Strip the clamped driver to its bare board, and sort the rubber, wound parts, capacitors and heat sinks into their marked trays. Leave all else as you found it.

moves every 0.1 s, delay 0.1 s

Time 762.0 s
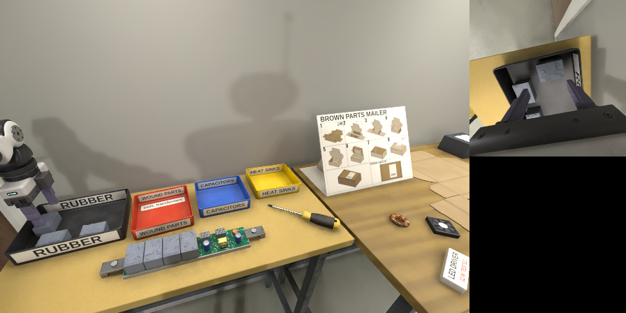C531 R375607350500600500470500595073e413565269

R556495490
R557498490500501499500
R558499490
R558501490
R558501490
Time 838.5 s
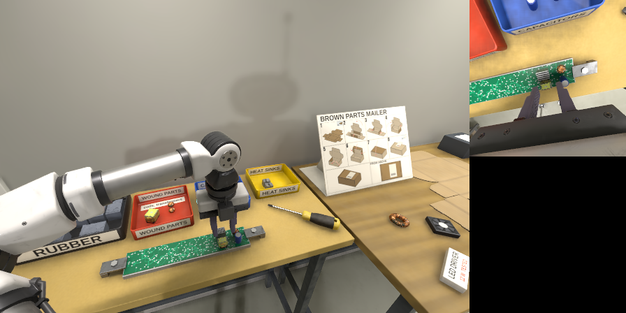C531 R493611336500600501596500527034e421556282

R500518499
R500514500
R500508500
hold
R500500500
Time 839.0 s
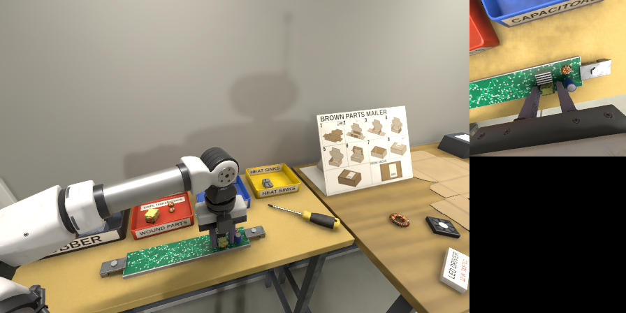C531 R493618335500600500596500527034e420560282

R500500500500500500466
hold
hold
hold
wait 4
R500494500
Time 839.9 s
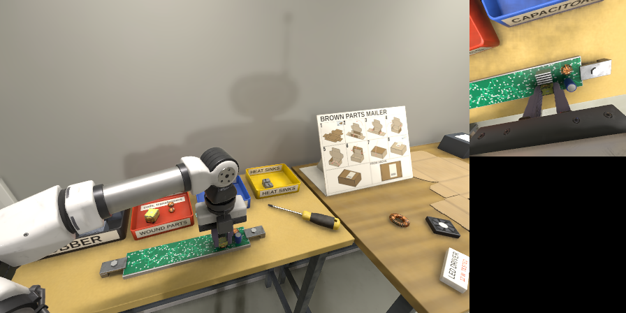C531 R493618335500600500596500527023e420560282

R500487500
R500479500
R497474502
R486473509
R473476517500499500500
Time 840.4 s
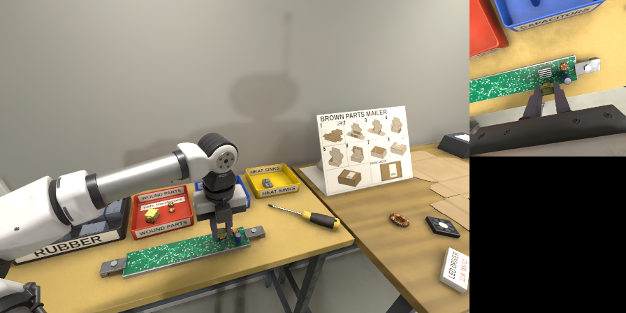C531 R492608336500600500596500527023e420556281

R461482525e496498490
R454487529500499500500e496501492
R452491530500498501500e497502495
R451494531500498501500e498504499
R451497531500498501500e499505502
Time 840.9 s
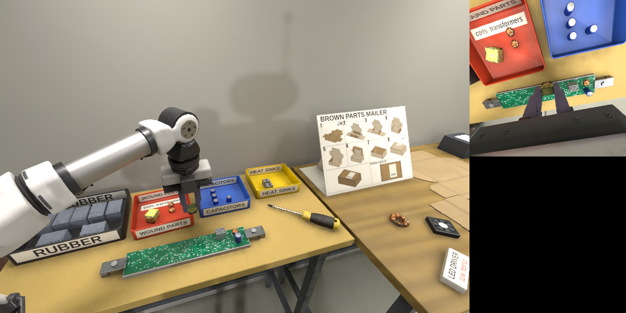C531 R470600350500600500596500530023e418556277

R451499531e500506505
R451503531501498501500e501506507
R452508531
R458517527
R467526522500499500500
